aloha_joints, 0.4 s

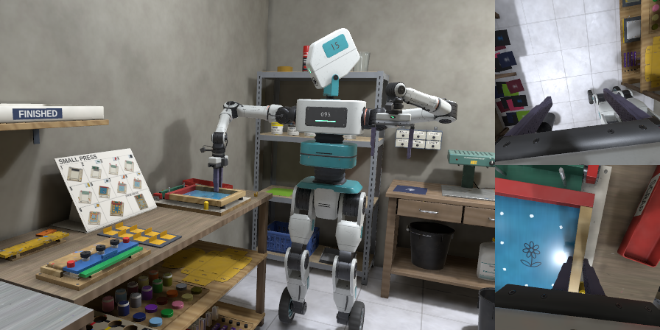R joints -2 95 -25 108 -93 63 108, 333 -488 832, 1 1 -100, -100 0 -1, 25. L joints 112 70 -91 114 -75 105 -134, 380 330 1079, 0 0 -100, 0 -100 0, 128. Torso joints 385. Base. Camera 2128 466 1275, -90 -40 -15, -41 91 3
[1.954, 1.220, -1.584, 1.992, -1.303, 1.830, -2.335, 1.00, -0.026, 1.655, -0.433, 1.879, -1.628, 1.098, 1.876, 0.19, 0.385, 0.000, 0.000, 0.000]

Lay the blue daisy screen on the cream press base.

[1.954, 1.216, -1.585, 1.991, -1.303, 1.830, -2.333, 1.00, -0.033, 1.647, -0.444, 1.866, -1.639, 1.071, 1.870, 0.01, 0.385, 0.000, 0.000, 0.000]
